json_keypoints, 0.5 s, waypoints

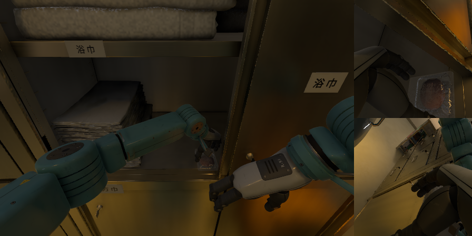R 315 -128 306, 18 0 -98, 3 100 1, 83, tips 15 -2 125, 21 96 125, 4 96 125. L 589 -110 180, 12 7 -99, -62 78 -2, 78, tips 15 0 124, 21 -93 125, 4 -93 125. Base. Head 0 32. Camera 130 0 615, 85 0 -52, 0 -100 0
{"right": {"points": [293.7, -127.9, 424.1, 313.3, -179.5, 305.6, 316.9, -76.1, 306.3], "thumb": [15.5, -2.4, 124.7], "index": [20.7, 96.2, 125.0], "middle": [4.1, 96.1, 125.4]}, "left": {"points": [574.9, -119.0, 299.0, 558.7, -72.0, 179.3, 620.0, -148.7, 181.1], "thumb": [15.2, -0.1, 124.3], "index": [20.8, -93.3, 125.3], "middle": [4.1, -93.4, 125.4]}, "base": [0.0, 0.0, 0.000], "head": [0.000, 0.551]}

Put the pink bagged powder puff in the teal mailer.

{"right": {"points": [293.8, -128.0, 423.9, 313.3, -179.6, 305.4, 316.9, -76.2, 306.2], "thumb": [15.3, -2.6, 124.5], "index": [20.8, 96.8, 124.7], "middle": [4.3, 96.9, 124.9]}, "left": {"points": [577.2, -126.9, 258.3, 560.7, -79.5, 138.6, 622.4, -156.7, 140.4], "thumb": [15.2, 0.1, 124.3], "index": [20.8, -94.2, 125.1], "middle": [4.2, -93.8, 125.1]}, "base": [0.0, 0.2, 0.000], "head": [-0.003, 0.550]}
